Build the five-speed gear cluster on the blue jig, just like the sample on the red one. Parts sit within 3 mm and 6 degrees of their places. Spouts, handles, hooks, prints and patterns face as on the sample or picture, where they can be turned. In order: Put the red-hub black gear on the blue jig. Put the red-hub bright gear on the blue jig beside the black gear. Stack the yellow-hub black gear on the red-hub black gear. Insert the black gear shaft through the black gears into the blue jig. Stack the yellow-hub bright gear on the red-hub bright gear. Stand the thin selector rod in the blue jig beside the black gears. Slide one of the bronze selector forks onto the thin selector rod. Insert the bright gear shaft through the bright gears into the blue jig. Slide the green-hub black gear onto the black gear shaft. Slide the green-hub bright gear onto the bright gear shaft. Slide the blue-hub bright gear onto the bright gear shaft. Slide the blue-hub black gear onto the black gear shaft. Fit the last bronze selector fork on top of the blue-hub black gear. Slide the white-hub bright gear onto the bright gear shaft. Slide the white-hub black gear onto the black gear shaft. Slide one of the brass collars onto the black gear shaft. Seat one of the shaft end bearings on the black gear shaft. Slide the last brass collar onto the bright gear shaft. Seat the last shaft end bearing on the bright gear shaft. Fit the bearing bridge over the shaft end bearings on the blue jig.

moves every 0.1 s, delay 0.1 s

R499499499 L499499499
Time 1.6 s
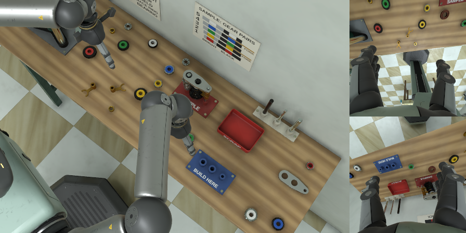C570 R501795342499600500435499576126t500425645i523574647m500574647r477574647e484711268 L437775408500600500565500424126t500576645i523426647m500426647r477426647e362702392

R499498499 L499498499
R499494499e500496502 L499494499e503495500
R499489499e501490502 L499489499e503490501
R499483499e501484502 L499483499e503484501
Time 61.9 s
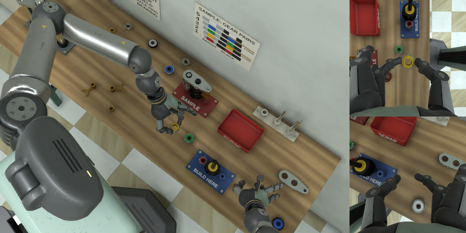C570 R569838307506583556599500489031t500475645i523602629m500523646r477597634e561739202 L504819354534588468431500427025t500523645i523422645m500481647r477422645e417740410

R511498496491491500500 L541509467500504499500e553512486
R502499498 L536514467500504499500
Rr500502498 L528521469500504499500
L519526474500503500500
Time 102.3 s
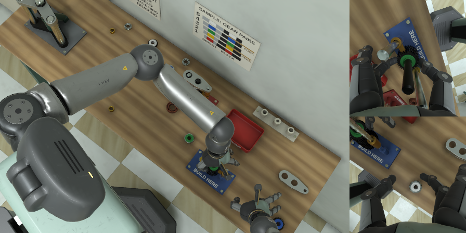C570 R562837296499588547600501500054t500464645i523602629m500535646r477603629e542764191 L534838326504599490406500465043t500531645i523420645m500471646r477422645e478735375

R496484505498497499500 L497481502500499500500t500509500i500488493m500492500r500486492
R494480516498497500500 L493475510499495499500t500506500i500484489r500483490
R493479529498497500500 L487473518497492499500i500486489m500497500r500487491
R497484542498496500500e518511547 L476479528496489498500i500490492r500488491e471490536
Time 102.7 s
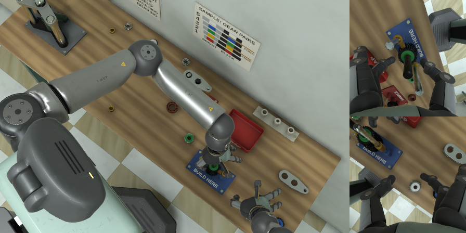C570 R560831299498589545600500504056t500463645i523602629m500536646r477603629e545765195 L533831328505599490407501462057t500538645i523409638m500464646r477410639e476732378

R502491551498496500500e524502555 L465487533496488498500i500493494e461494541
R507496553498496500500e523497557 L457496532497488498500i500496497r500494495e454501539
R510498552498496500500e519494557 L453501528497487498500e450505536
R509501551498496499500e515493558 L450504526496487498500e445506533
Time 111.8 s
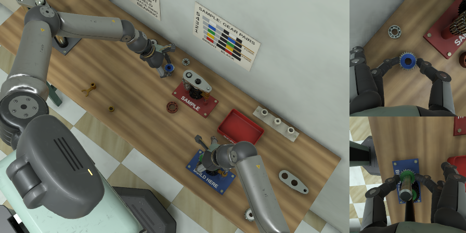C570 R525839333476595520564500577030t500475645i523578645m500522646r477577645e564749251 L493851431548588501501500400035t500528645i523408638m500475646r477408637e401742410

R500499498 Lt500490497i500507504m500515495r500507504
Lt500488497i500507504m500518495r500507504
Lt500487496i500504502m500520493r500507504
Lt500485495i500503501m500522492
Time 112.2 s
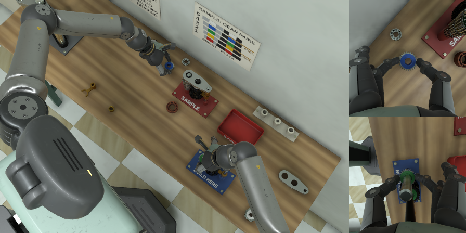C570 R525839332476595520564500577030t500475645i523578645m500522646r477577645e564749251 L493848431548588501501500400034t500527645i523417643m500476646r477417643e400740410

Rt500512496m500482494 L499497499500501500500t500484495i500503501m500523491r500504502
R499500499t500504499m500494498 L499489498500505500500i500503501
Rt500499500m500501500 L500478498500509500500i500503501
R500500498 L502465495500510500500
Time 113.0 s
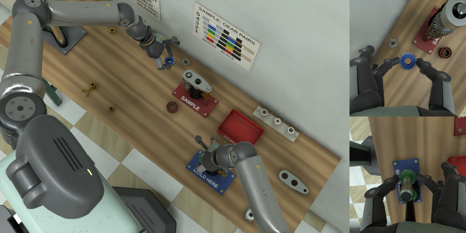C570 R525839332476595520564500577034t500473645i523578645m500524646r477577645e564749251 L494829427547588492482500402033t500527644i523422645m500476646r477422645e396732411

R506485494t500489500i500514492m500511500r500514492 L512464464500511500500
R516484485501501501500t500488500i500514492m500512500r500517490 L513472458500511501500
R525486477501503502500t500492500i500513492r500513491 L515478454499510500500
R533492471501505502500i500510493r500511492 L517483451499510500500
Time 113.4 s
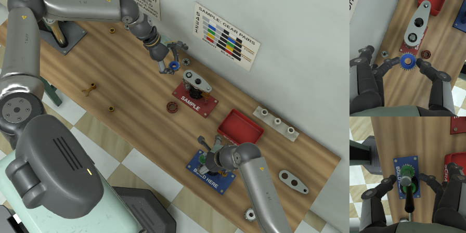C570 R530834328475595521565500576056t500462645i523591638m500536646r477592637e567745242 L500813410544588484464500407033t500527644i523422645m500476646r477422645e398725412

R538497467502505502500i500509494r500508493 L517487450500511500500e521497502
R539503465502505502500i500507495r500506495 L516489450500511500500e525496502
R538506466502505502500 L516490450500511500500e527498501
R538507467502505502500 L516491450500511500500e530499500
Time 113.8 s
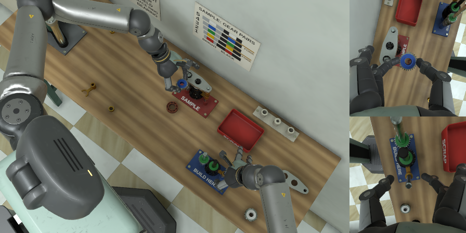C570 R545833316475594524570501571061t500460645i523601631m500538646r477601630e567743228 L506808391542588477452500412033t500527644i523422645m500476646r477422645e404724413

R539508467502505501500i500501499 L515491450500511500500e532498499
R538508467502506501500 L515491452499510500500
R537509467502506502500 L516491452499510500500
R538509467502505502500 L516492450500511500500
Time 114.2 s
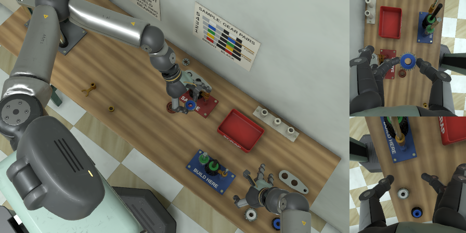C570 R562837302475592529576500565061t500460645i523601631m500538646r477602629e565741214 L513805370538588471438500421033t500527644i523422645m500476646r477422645e417723413

R538509467502505501500e497495487 L516494450500511500500
R537511468502505501500e498496491 L516498451500511500500
R536513469502505501500 L515503452500511499500
R532516471502506501500 L512513459500510499500e535509486
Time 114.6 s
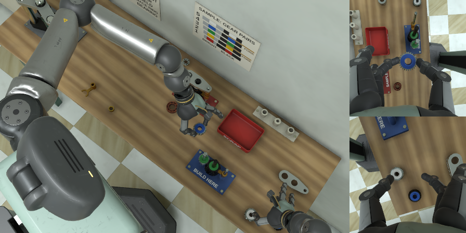C570 R581842286475590535581500559061t500460645i523601631m500538646r477602629e563739206 L522803345531588465425500434033t500527644i523422645m500476646r477422645e438725407

R528517475502506501500 L509520468499510500500e532510485
R518517483502505501500 L505522482499510500500
R508515492502505501500 L501519493500510499500
R502508498 L499510499500506499500
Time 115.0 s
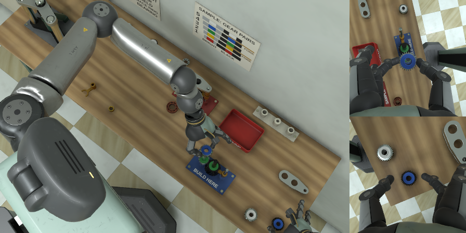C570 R591849277476589539585500553061t500460645i523601631m500538646r477602629e563741207 L526811334526588460417500445033t500527644i523422645m500476646r477422645e447728403

hold
hold
R498499499
hold
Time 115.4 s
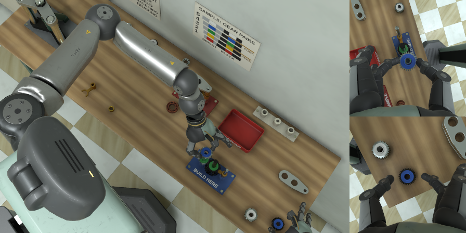C570 R592852277476588540586500551061t500460645i523601631m500538646r477602629e562743207 L526814333524588459414500449033t500527644i523422645m500476646r477422645e448730402

hold
R498498501 L498499501
R498498502 L497499502
R498498501
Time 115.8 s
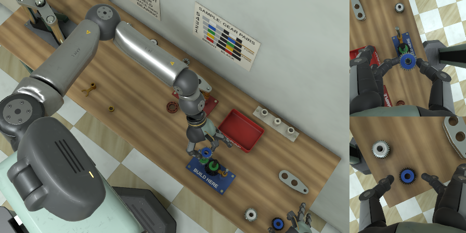C570 R592852277476588540586500551061t500460645i523601631m500538646r477602629e562743207 L526814333524588459414500449033t500527644i523422645m500476646r477422645e448730403

hold
hold
hold
R499505500t500503500m500497500 L499503500
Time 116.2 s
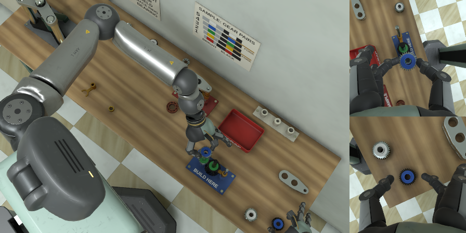C570 R592852277476588540586500551061t500460645i523601631m500538646r477602629e562743207 L525814334524588459414500449033t500527644i523422645m500476646r477422645e447730403

R499510500t500505500m500495500 L499507500
R498511500 L498509500
R498509500t500505500m500495500 L498509500
R498506500t500505500m500495500 L498511500
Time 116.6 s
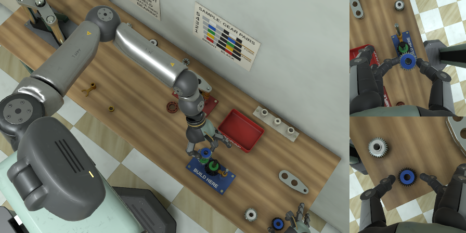C570 R592856277476588540586500551052t500464645i523601631m500534646r477602629e562745209 L526818334524588459414500449033t500527644i523422645m500476646r477422645e448732402

R498503500t500505500m500495500 L498513500
R499501500t500505500m500495500 L498518501
Rt500505500m500495500 L498522501e505510495
Rt500505500m500496500 L498523500
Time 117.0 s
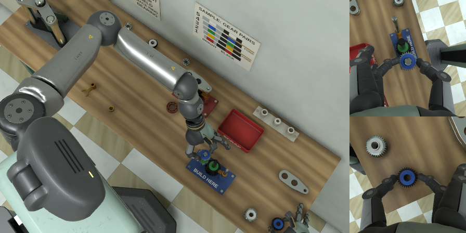C570 R592857277476588540586500551044t500468645i523601631m500529646r477602629e562746209 L525824334524588459414500449033t500527644i523422645m500476646r477422645e448735401

Rt500505500m500496500 L499519500
Rt500501500m500500501 L499515500
Rt500506499i500500499m500491498r500499501 L499509500
Rt500512497i500497502m500482494r500496504
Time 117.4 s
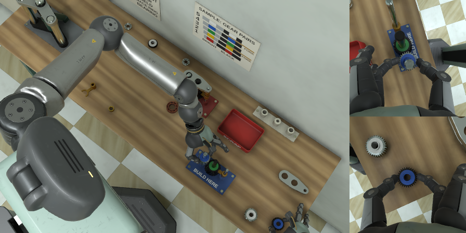C570 R592857277476588540586500551039t500470645i523601631m500526647r477602629e562746210 L526833334524588459414500449033t500527644i523422645m500476646r477422645e449740400

R498499500t500517495i500494505m500475491r500494505
R498494500i500494505m500478492r500494505
R498487500t500515496i500495503m500480494r500494505
R499481500t500510498i500496503m500488497r500493505
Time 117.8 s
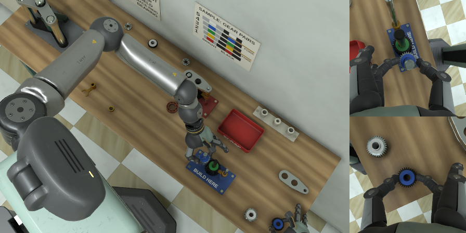C570 R592855277476588540586500551036t500471645i523592638m500524646r477596635e562745208 L526833334524588459414500449033t500527644i523422645m500476646r477422645e449740400

R499479500t500508498m500490497
R499486501t500509498i500495503m500487496r500494504
R499494500t500511497i500498501m500484495r500493504
Rt500513497m500481494r500493504
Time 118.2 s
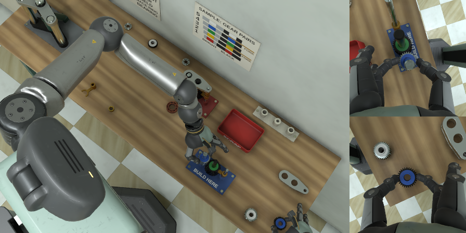C570 R592850277476588540586500551037t500471645i523587641m500525646r477588640e562742206 L526833334525588459414500449033t500527644i523422645m500476646r477422645e449740400

Rt500514496i500498501m500479493
R498497500t500517495i500496502m500475491r500495502 L499500500t500488497m500517495
R496488501r500496502 Lt500496499m500506499
R494478504i500496502r500496502 L498500500t500501500m500499500
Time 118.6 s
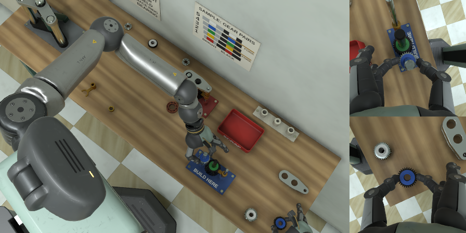C570 R592849277476588540586500551036t500472645i523585642m500525646r477582643e562742206 L526833334524588459414500449034t500527645i523422645m500476646r477422645e449740400

R487468510t500516495i500496502r500496501
R479463516 L498500500t500501500
R471463523 Lt500501500m500500499
R466468528i500497501e502492499 L498499501t500503500m500498500
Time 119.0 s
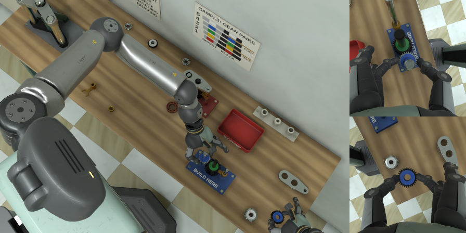C570 R586836282477588540586500550036t500472645i523581644m500525646r477577645e561737201 L526833334525588459414500449037t500529645i523422645m500474646r477422645e449741400

R462472531e503493503 L494496507t500507500i500492496m500492500r500492496
R461476532 L489493516t500508500i500486493m500491500r500486492
R459478533 L479492525500496500500t500505500i500486492m500494500r500483489
R459479533 L470493532500492500500i500487491r500485489e464492518
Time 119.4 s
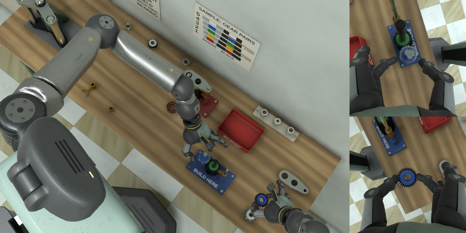C570 R568824298476588540586500550036t500472645i523578645m500525646r477577645e562734202 L521831340525588460415500447052t500535645i523411639m500466646r477410639e442739403

R459480533 L462495535500489500500i500488491r500489491e454491519
R458481533 L458497536500488500500r500493495
R459482533 L456500534500487500500i500494496
R459485533e509504532 L454502533500487500500i500497498r500498498
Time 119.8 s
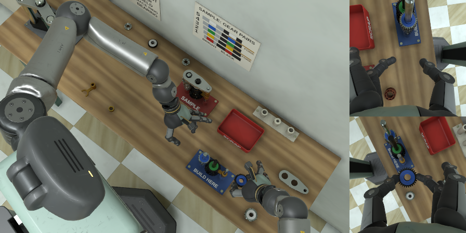C570 R550816312476588540586500550036t500472645i523578645m500525646r477577645e565737211 L504830356532588465426501433052t500536645i523399630m500466646r477398630e419736411

R461489532 L453503531500487500500
R465494528 L454505529500487500500
R474502520 L453505529500487500500e446493495
R484508512 L452505529500487501500r500498498e447490492
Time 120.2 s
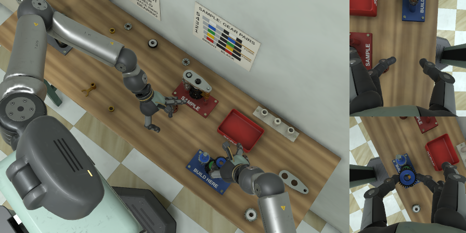C570 R535814325476588540586501550036t500472645i523578645m500525646r477577645e568739224 L484832369538588472440500420052t500536645i523398630m500466646r477402633e393734410

R493506504 L453504529500487500500e448490488
L454505527500487500500r500498498e450488486
R500500498 L454505527500487500500r500495496
L454505528500487500500
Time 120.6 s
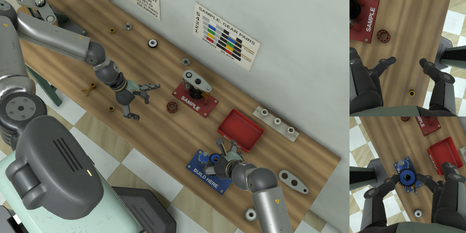C570 R534815326476588540586501550036t500472645i523578645m500525646r477577645e568741226 L464835382543588480458500409052t500536645i523398630m500466646r477403634e370729404

L454506529500487500500
L453506529500486500500
L454505528501487500500r500498498
L454505528501487500500
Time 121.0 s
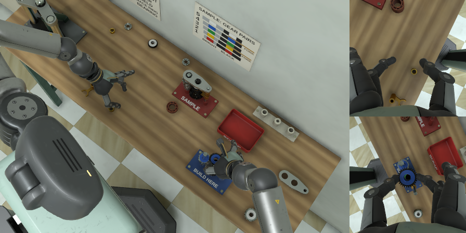C570 R534816326476588540586501550036t500472645i523578645m500525646r477577645e568741226 L446837394546588488474500403052t500536645i523398630m500466646r477399630e357724397

L454507528500487500500
L455509528500487500500r500498498
L459512526500487500500
L462515523500486500500r500497497
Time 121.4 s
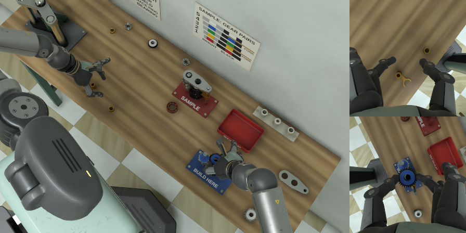C570 R534816326476588540586501550036t500472645i523578645m500525646r477577645e568741226 L427841407548588497494500400052t500536645i523398630m500466646r477400631e348719389

L474516514500486500500
L485516508501487500500
L494509502501492501500
L498502499
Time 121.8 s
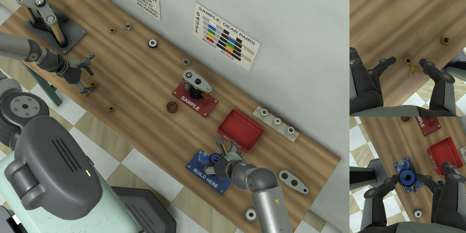C570 R534816326476588540586501550036t500472645i523578645m500525646r477577645e568741226 L417848413547588506513500401052t500536645i523398630m500466646r477399631e347719389

hold
hold
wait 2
R500499498 L501499498
R501499497 L502499498
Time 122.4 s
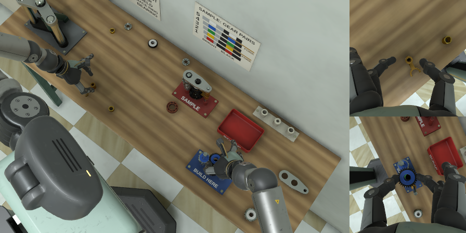C570 R534816326476588540586501550036t500472645i523578645m500525646r477577645e568741226 L417848413547588507514500401052t500536645i523398630m500466646r477399631e347719389

L502499498
hold
hold
hold
R500503499 L499503498t500497500m500503500r500498498
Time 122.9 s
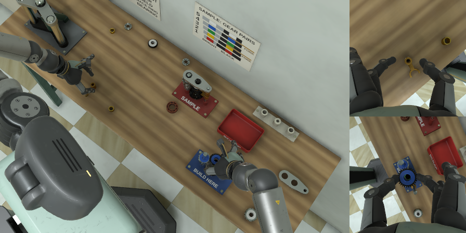C570 R534816326476588540586501550036t500472645i523578645m500525646r477577645e568741225 L417848413547588507514500401052t500536645i523398630m500466646r477399631e347719389

R500507499 L499506498500500499500t500495500m500504500
R500508498 L499507498m500504500
R500509498 L499506498t500495500m500504500
R500511498 L500505499t500495500m500504500
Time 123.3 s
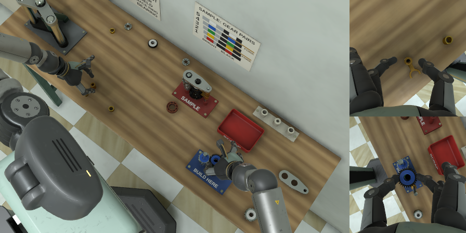C570 R534819326476588540586501550036t500472645i523578645m500525646r477577645e567743225 L417851413548588507514500401045t500532645i523398630m500469646r477400632e349721390

R499514499 L500505499t500495500m500504500
R499519499 L500504499t500495500m500504500
R500523498 L500504499t500495500m500504500
R500522498 Lt500495500m500504500
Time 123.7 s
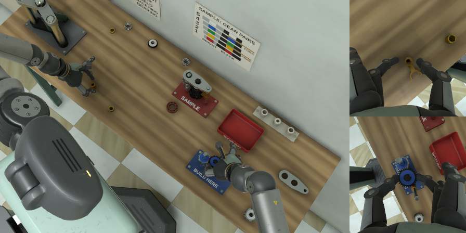C570 R534825326476588540586501550036t500472645i523578645m500525646r477577645e566745226 L417853413548588507514500401037t500528645i523398630m500473646r477400632e350722391

R500519499 L500501498t500496500m500504500
R500514498e499504502 Lt500496500m500504500
R500508498 L499500499t500496500m500504500
R500503499 Lt500496500m500504500
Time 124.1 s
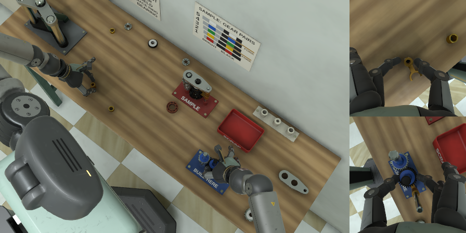C570 R534834325476588540586501550036t500472645i523578645m500525646r477577645e565749226 L417854413548588507514500401026t500522645i523398630m500479646r477400632e351723392

Lt500496500m500504500
Lt500496500m500504500
Lt500496500m500504500
Lt500498500m500504500
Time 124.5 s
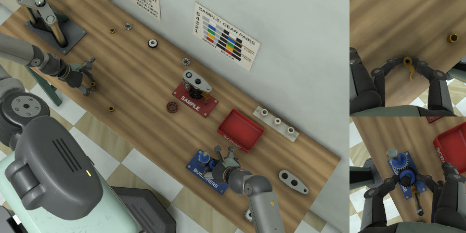C570 R534835325476588540586501550036t500472645i523578645m500525646r477577645e565749226 L417854413548588507514500401017t500518645i523398630m500483646r477400632e351723392

Lt500497499m500504499
Lt500492497i500502502m500513495r500500499
L500498499t500486494i500506505m500521490r500503503
L500493498t500485494i500507506m500522490r500506505
L500487498t500484494i500507505m500522490r500506504
L500482499i500506505r500506504
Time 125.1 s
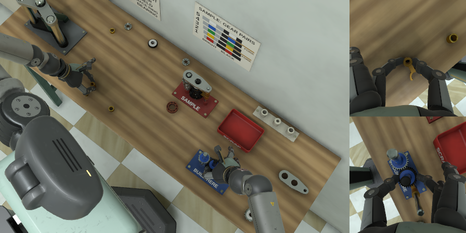C570 R534835326476588540586501550036t500472645i523578645m500525646r477577645e565749226 L417853413548588507514500401014t500517644i523402633m500485646r477404635e350722391

Re500500500 L500480499i500507505r500504503e488493489
L500487499i500507504r500507504
hold
Li500505503r500503502
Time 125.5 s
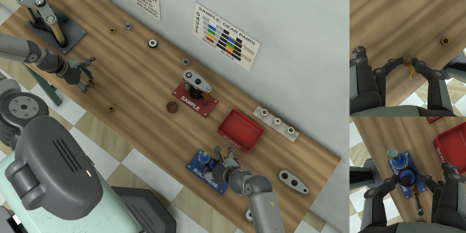C570 R534835325476588540586500550036t500472645i523578645m500525646r477577645e565749226 L417847413548588507514500401014t500516644i523412640m500485646r477413641e346719387

L500499499i500507504r500504502
Rt500512497i500499500m500481494 L500497498500501500500
R499500498t500504499i500499500m500493498 L503490496500505500500i500504502r500502501
Rt500499500i500501500m500501500 L508482493500509500500i500502501r500502501
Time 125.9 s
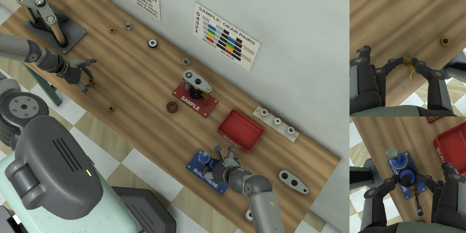C570 R534835326476588540586501550036t500472645i523578645m500525646r477577645e565749226 L417846413548588506513500401014t500516644i523418644m500485646r477417643e346719387

Ri500501500 L518477485500511500500
R500500499t500499500 L528476478500511501500
Rt500499500m500500499 L536479474500511501500
R501499498t500497500i500504498m500503500r500505498 L539482471500512500500
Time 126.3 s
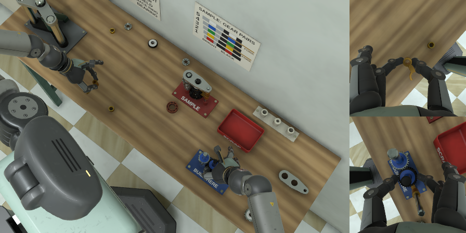C570 R534835325476588540586500550040t500470645i523579645m500527647r477577645e565749226 L424838407548588499498500400014t500516644i523420644m500485646r477418644e344717386

R503494495t500493500i500511494m500508500r500510495 L540484470500512500500
R506490490t500489500i500515491m500511500r500513493 L540486470500511500500
R514494480t500490500i500515490m500510500r500516490 L541488469500511500500
R523500471500498500500t500494500i500512491 L541488468500511500500
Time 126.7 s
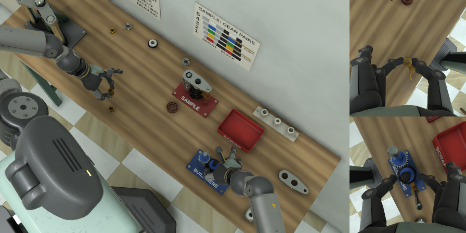C570 R535833324476588540586501550052t500464645i523588640m500534646r477585641e565748224 L442831395546588491481500402014t500516644i523420644m500485646r477419644e350720391

R529506464500497500500i500509493r500508494 L542488468500511500500
R532510461500496501500r500506496 L542488468500512500500
R532512461500496501500i500504497e496489476 L541488469500512500500e541511523
R532513462500496500500r500504498e496489480 L540488470500511500500e546508523
